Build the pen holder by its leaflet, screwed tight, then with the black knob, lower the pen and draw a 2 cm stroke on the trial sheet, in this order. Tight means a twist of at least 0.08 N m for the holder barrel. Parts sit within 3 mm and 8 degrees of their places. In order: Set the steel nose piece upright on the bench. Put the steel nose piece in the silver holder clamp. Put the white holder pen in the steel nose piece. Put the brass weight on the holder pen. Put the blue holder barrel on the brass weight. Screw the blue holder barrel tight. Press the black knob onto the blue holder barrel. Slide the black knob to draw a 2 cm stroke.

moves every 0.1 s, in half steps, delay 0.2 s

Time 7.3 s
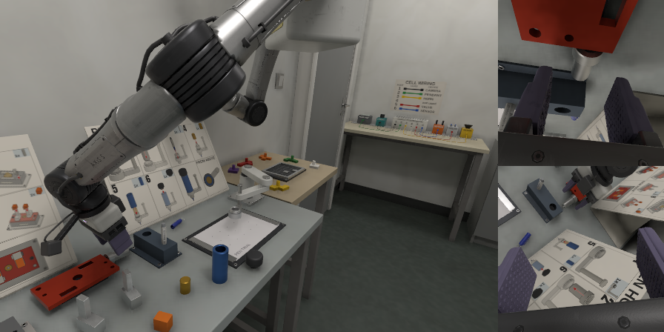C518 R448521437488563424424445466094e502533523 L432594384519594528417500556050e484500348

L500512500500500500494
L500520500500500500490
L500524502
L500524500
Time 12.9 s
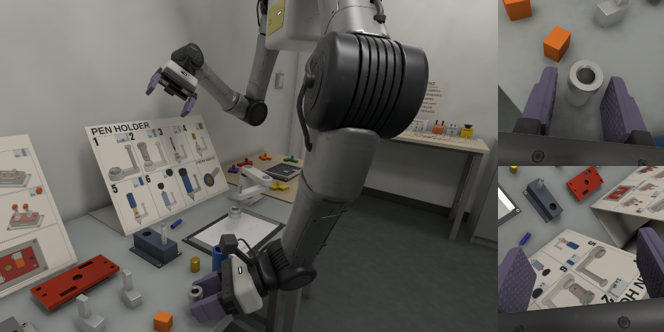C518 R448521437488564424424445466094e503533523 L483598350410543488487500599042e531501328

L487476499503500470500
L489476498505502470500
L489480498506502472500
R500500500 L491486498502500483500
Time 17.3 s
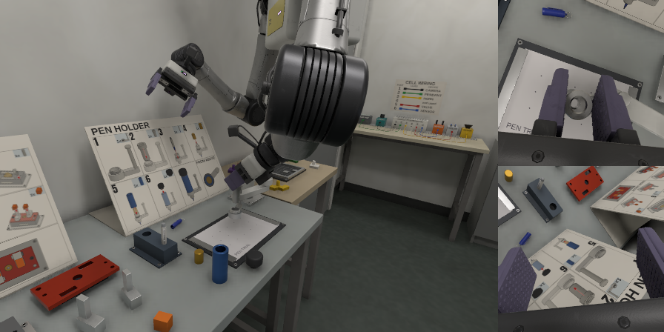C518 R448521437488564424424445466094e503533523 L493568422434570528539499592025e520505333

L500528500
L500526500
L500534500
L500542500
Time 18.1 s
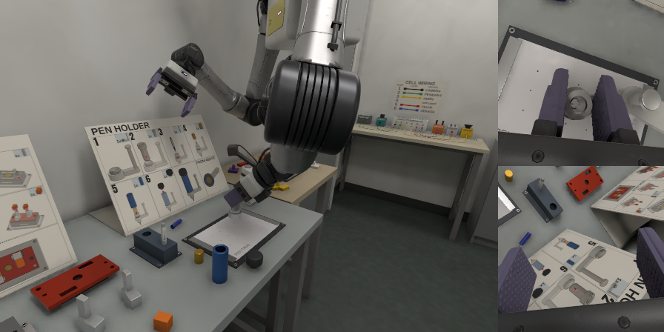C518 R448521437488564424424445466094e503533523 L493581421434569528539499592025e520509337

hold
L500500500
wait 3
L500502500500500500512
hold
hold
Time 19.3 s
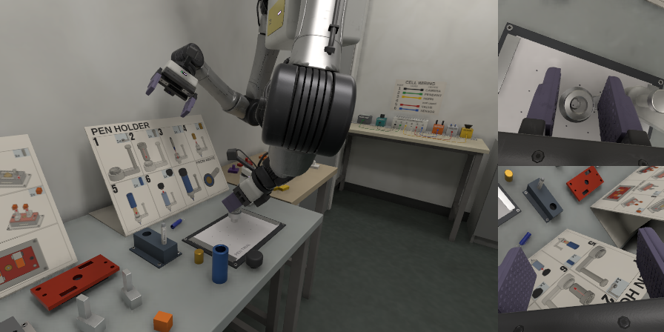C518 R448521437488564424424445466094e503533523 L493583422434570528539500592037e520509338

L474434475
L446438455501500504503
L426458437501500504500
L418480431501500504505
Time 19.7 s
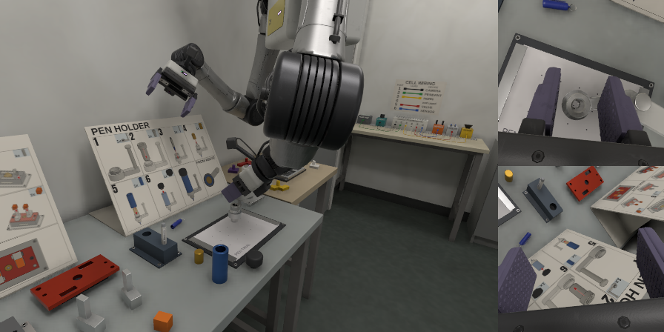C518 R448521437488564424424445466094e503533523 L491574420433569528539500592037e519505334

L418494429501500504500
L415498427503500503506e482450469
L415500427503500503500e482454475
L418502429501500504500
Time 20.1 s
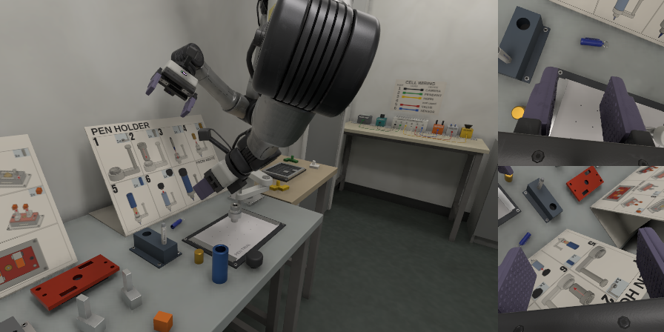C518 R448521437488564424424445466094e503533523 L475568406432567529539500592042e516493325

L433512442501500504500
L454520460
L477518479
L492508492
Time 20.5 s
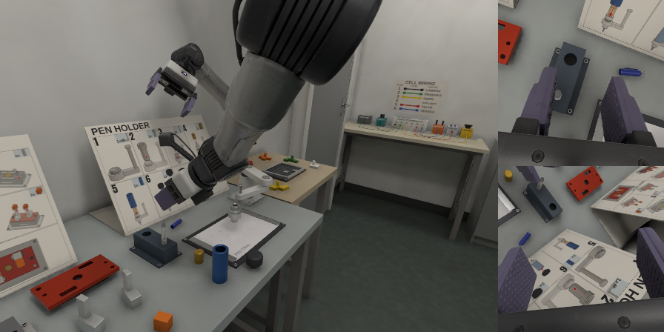C518 R448521437488564424424445466094e503532523 L459569393430565530539500592043e513486321

hold
hold
L500522502500500500487
L501542504500500500484
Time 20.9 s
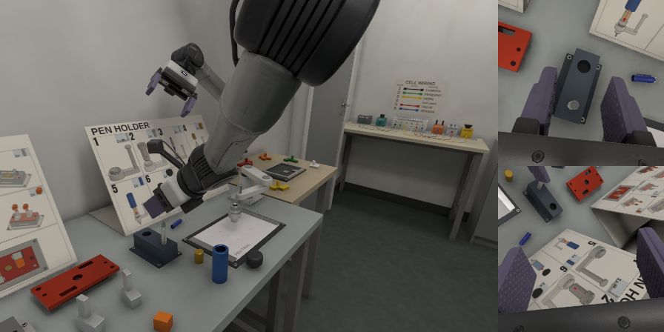C518 R448521437488564424424445466094e503532523 L455571389430565530539500592043e513486321

L501550506
L500544502
L500528498
hold
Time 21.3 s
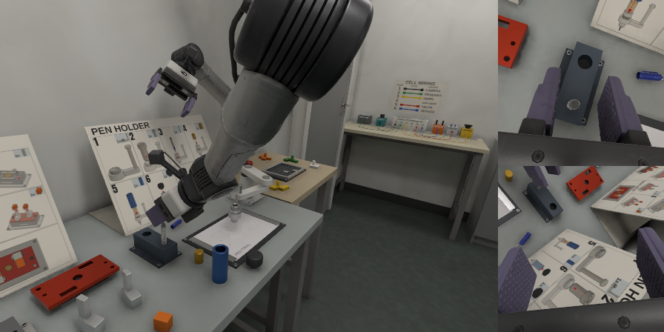C518 R448521437488564424424445466094e503532523 L455578390430565530539500592032e513491324

hold
L498500500500500500473
hold
hold
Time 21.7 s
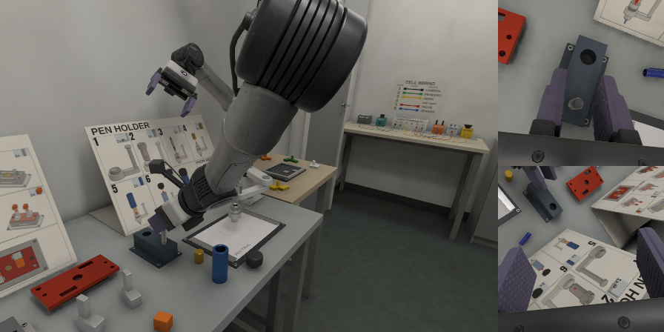C518 R448521437488564424424445466094e503532523 L455582389430564530539500592027e513493325

hold
hold
hold
hold
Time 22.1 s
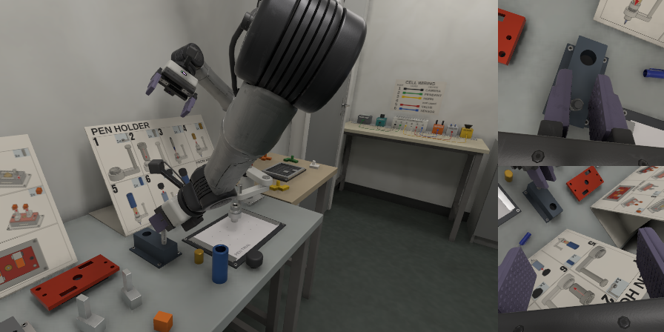C518 R448521437488564424424445466094e503532523 L455582389430564530539500592015e513493325

hold
hold
hold
L500470502
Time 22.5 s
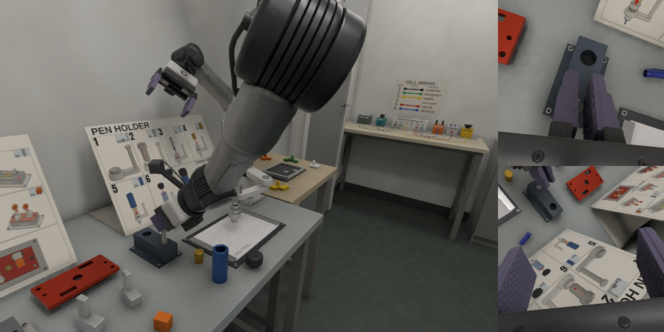C518 R448521437488564424424445466094e503532523 L455582389430564530539500592009e513493325

L502438501
L510414508500502500500
L521408518500506500500e505448468
L542422537500508500500e507464478
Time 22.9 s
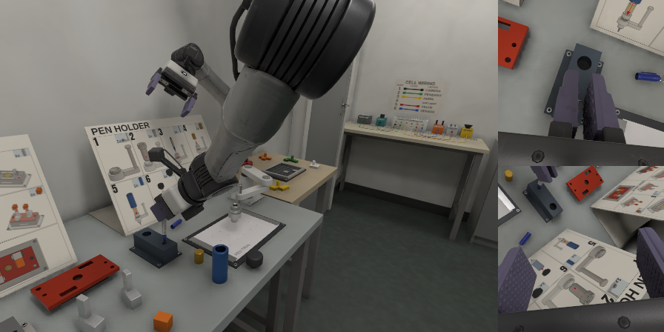C518 R448521437488564424424445466094e503532523 L455574390430565530539500592009e513489323

L562444553500510500500e510486489
L577468566502510500500e511510504
L582484569502510501500e509526512
L582494571500510502500e509540521
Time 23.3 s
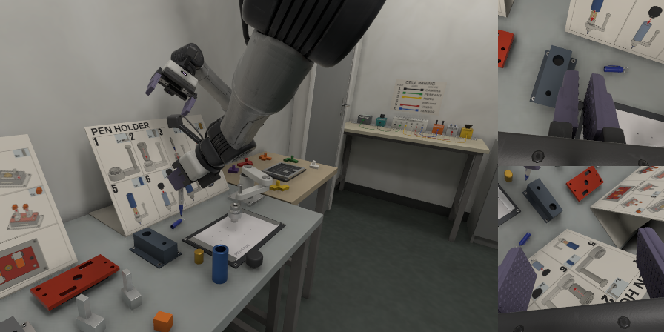C518 R448521437488564424424445466094e503533523 L465559398432565534544500590009e515482318

L582500571500510500500
L580502570500508500500
L575506565500508500500
L559514550500506500500
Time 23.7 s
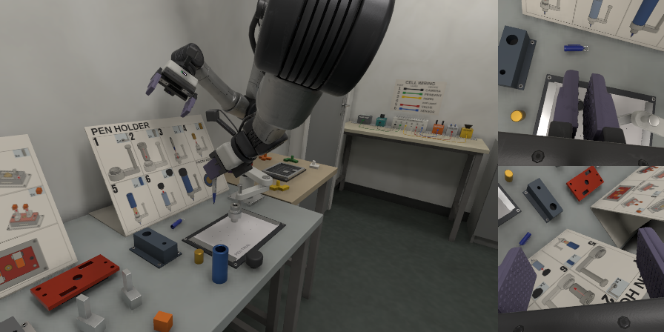C518 R448521437488564424424445466094e503533523 L482558413434564539550500586009e517489322

L539520534500506500500
L520516516
hold
hold
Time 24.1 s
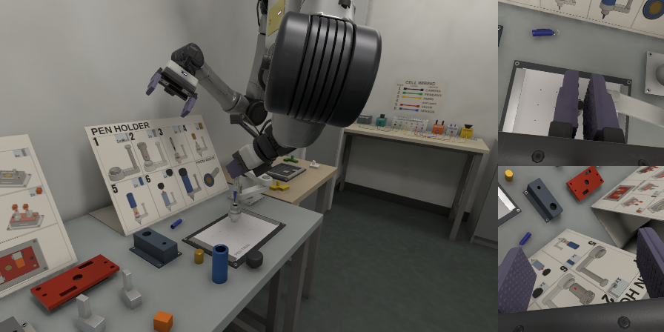C518 R448521437488564424424445466094e503533523 L493561422435564541554500584009e519498327

hold
L498506499
L496514499
L498524500
L500534500
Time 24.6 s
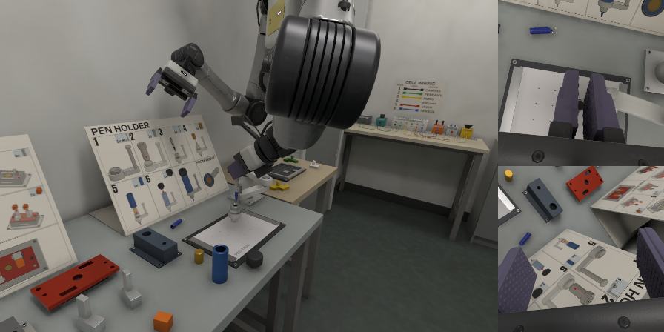C518 R448521437488564424424445466094e503533523 L494561422436564542554500584009e519499328

L500540500
L500542500e493514514
L500544500
L500544500
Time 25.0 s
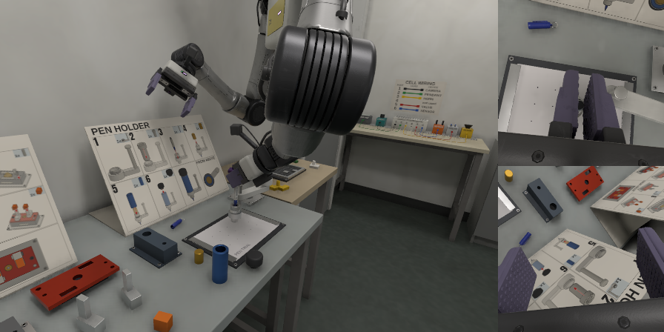C518 R448521437488564424424445466094e503533523 L493568422435564542554500584009e520501330

L502540500
L502532500
L500518500
hold
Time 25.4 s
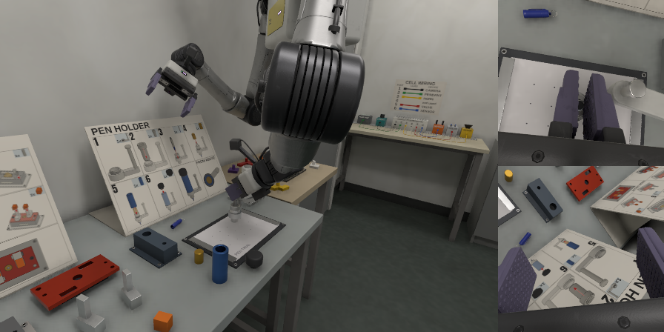C518 R448521437488564424424445466094e503533523 L493577422435564542554500584009e519505333

hold
hold
L500500500500500500515
hold
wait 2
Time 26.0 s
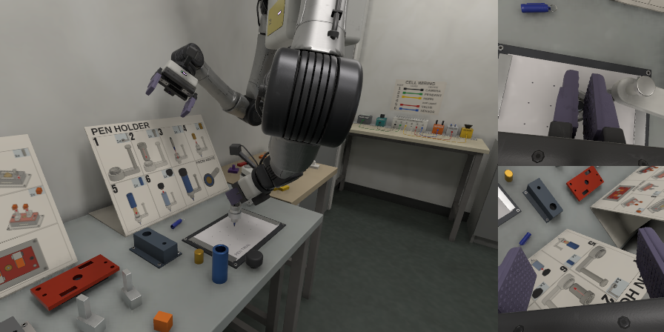C518 R448521437488564424424445466094e503533523 L493579422436564542554500584009e519506334

hold
hold
L497484497500494498500
L496454491500486498500
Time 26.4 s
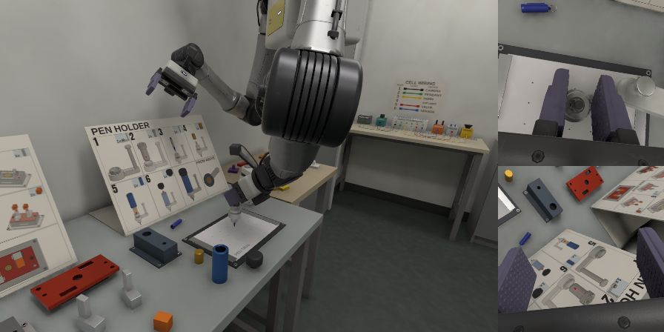C518 R448521437488564424424445466094e503533523 L493579422436564542554500584024e519506334

L482442467500468498506
L463456429500444498500
L449478403499428496511e519484483
L446494392499422496500e511488487
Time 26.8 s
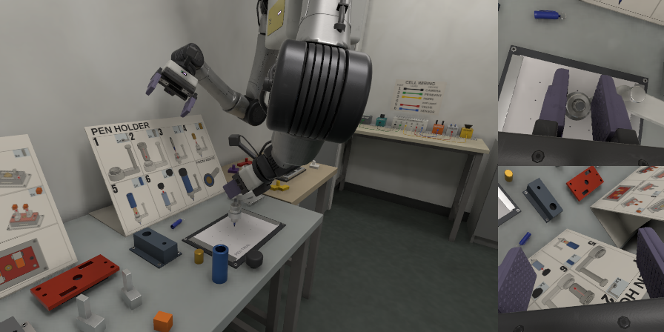C518 R448521437488564424424445466094e503533523 L492572419432565534544500590024e521503331

L449510395499424496509e505498497
L454530402499426496500
L463546420500432498503
L477558444500440498500
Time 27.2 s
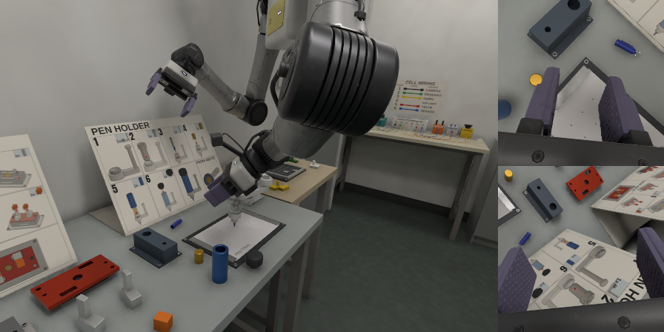C518 R448521437488564424424445466094e503533523 L481570398426567495493499600039e524501329

L490564465501448498503
L495566481501456498500
L500550492500470498500
L501524498500486498500
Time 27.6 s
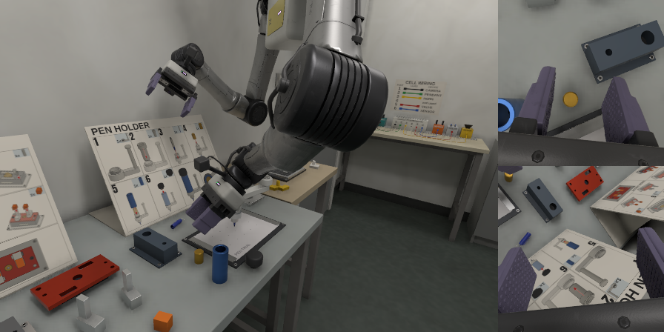C518 R448521437488564424424445466094e503533523 L476579386435569467455500589045e524507334

hold
hold
L498500500500500500500
L498508500500500500494
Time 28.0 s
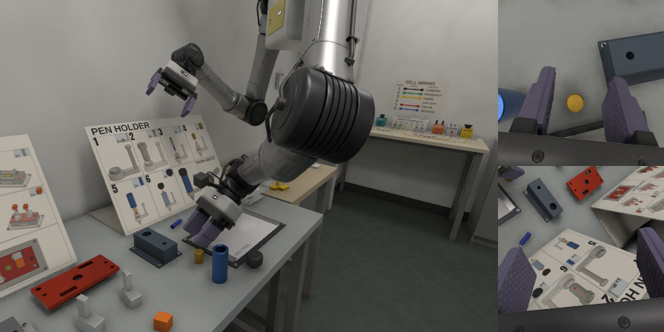C518 R448521437488564424424445466094e503533523 L475588384443570457440500580045e524511339

L498524500
L498534500500500500492
L499536502
L500534500
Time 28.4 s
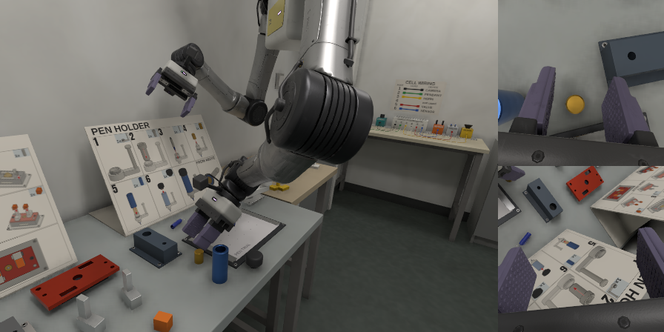C518 R448521437488564424424445466094e503533523 L475590384443569456440500580045e524512340

L500534500
L500526500
hold
hold
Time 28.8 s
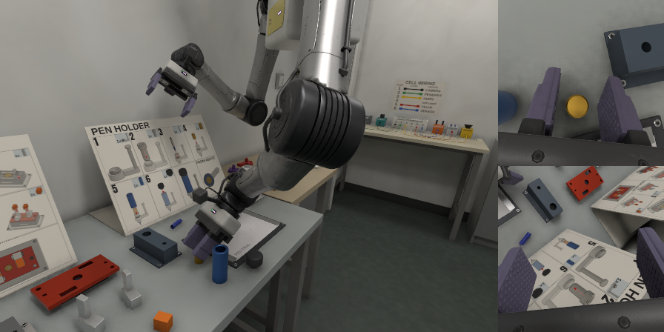C518 R448521437488564424424445466094e503533523 L475597384443569456440500580037e524515344

L502500500
L500502500500500500463
hold
L500500500
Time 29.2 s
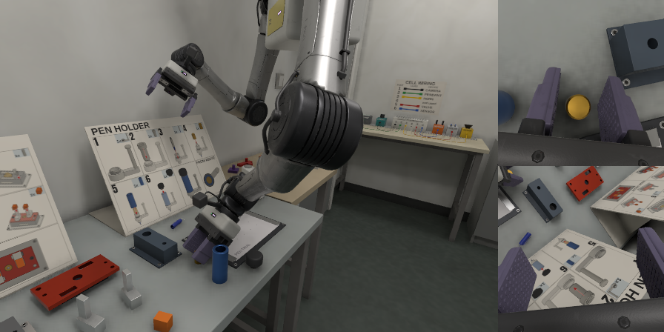C518 R448521437488564424424445466094e503533523 L475599384443569457440500580037e524515344

hold
hold
hold
hold
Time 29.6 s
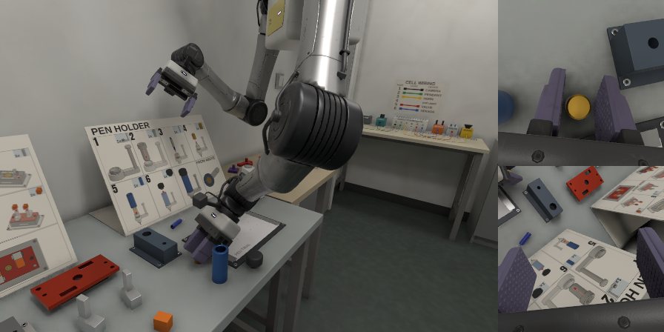C518 R448521437488564424424445466094e503533523 L475599384443569457440500580025e524516344

hold
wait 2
L500474502500510500500e493482479
L499444504500522500500
L498420509500538500500
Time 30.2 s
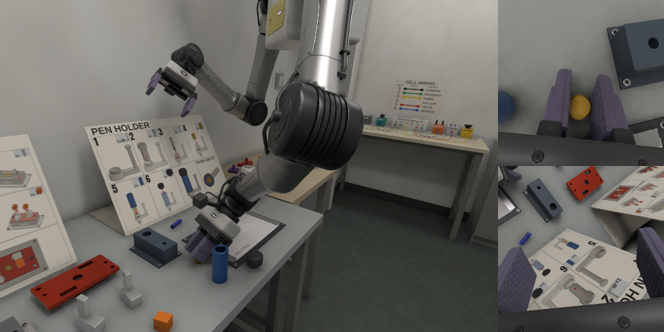C518 R448521437488564424424445466094e503533523 L475599384443569457440500580020e524515344

L502412518500552500500
L509410531500558500500
L516416543500558500500
L527432562500558502500
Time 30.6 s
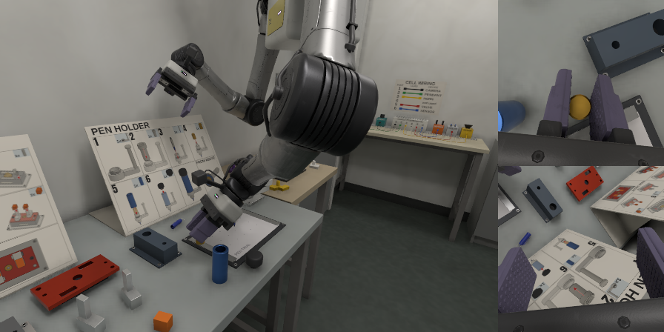C518 R448521437488564424424445466094e503533523 L475587386435570469457500590020e523506334

L534450576500558502500
L541472587500558500500
L544490590500558500500e483506508
L546500590502556500500e479512515
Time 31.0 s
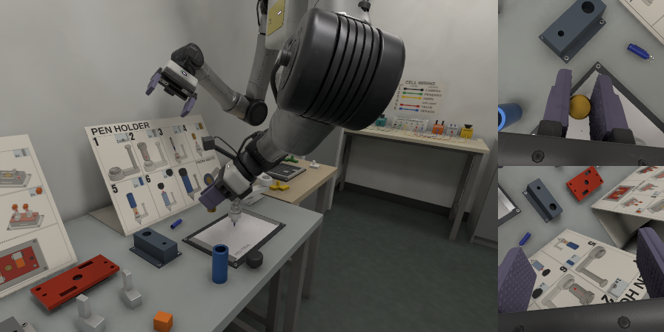C518 R448521437488564424424445466094e503533523 L481570398428570502502500600020e523498327

L544506582502554500500e477516518
L534514564500544500500
L522520542500530500500
L511514522502516500500
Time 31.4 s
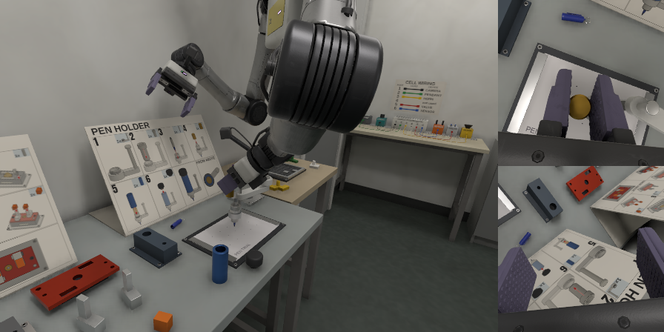C518 R448521437488564424424445466094e503532523 L490569417435570530542500591020e520500329

hold
hold
hold
L500506500
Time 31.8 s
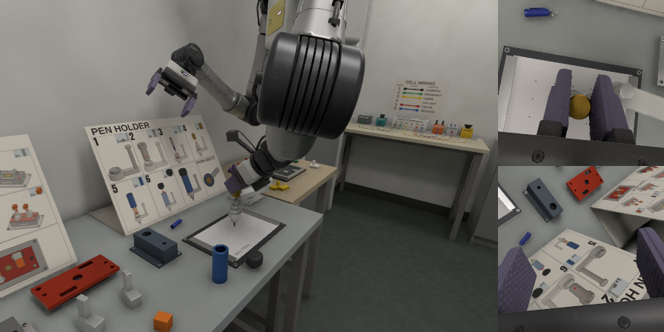C518 R448521437488564424424445466094e503533523 L493571422440569539554500584020e518502331

L498510500
L498514500
L498518500
L500522498
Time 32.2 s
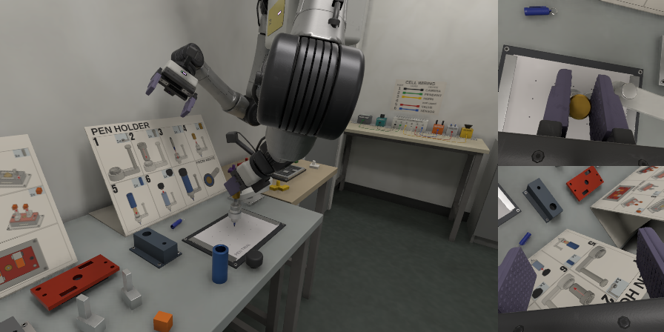C518 R448521437488564424424445466094e503533523 L493573422440569539554499584020e518503332

L502520500
L502512500
L500504500
hold
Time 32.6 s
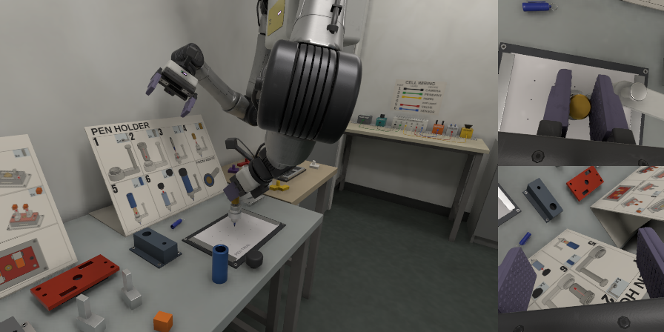C518 R448521437488564424424445466094e503533523 L493577422440569539554500584020e518504333

hold
L500502500498500500512
hold
hold
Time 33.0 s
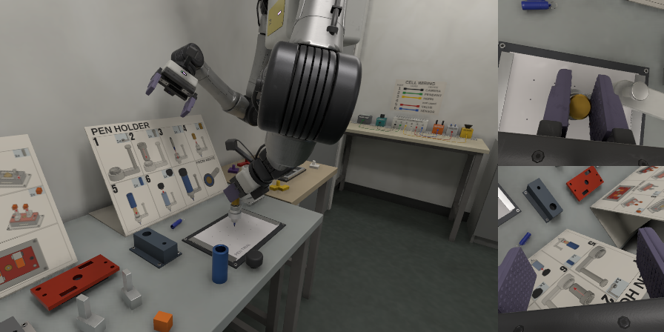C518 R448521437488564424424445466094e503533523 L493577422440569539554499584020e518504333

hold
L500496500
L500472498500496498500
L499446494499486494504
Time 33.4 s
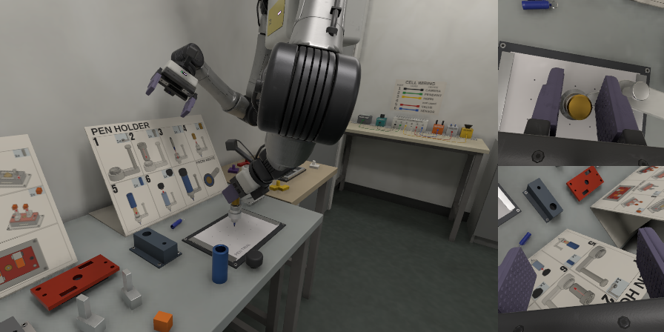C518 R448521437488564424424445466094e503533523 L493577422439569539554500584032e518505333

L497434470494456485500
L495440446490426474505e515496494
L498460420492412467500e517494492
L497480406496408466504
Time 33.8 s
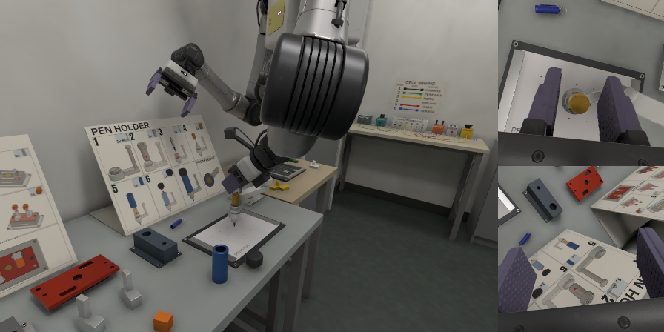C518 R448521437488564424424445466094e503533523 L492568420438573529542499591036e519502331

L499496398502408465500
L499502400508408465504
L500508403513408468500
L499512408518410471503
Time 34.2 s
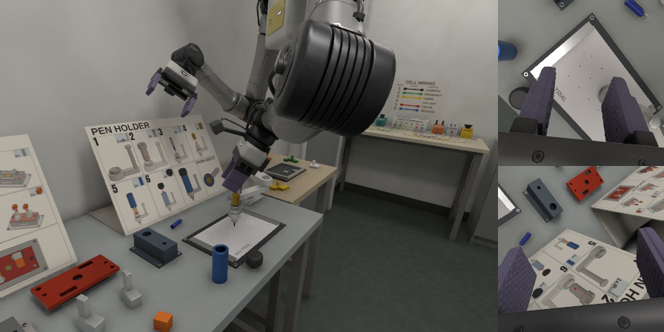C518 R448521437488564424424445466094e503533523 L492563402453588491479499598045e523500328

L499524416523412474500
L499534426524416478504
L501546444525422484500
L499554461524430490500
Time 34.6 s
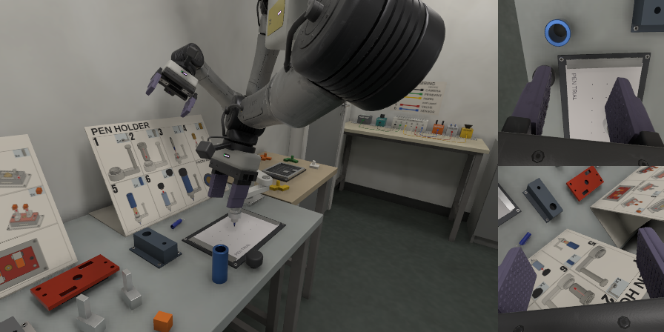C518 R448521437488564424424445466094e503533523 L492565382484597482423499564052e528490321

L501558479523440495500
L500552492518452498500
L500532498510472498500
L500512500504490499500
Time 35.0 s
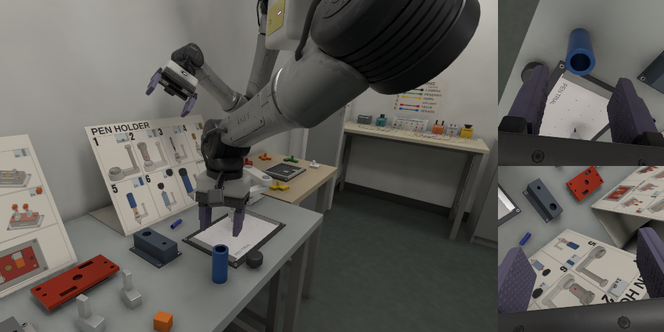C518 R448521437488564424424445466094e503533523 L492576373499600495402500517056e531487318

hold
hold
L500516500500500500495
L498534500500500500494
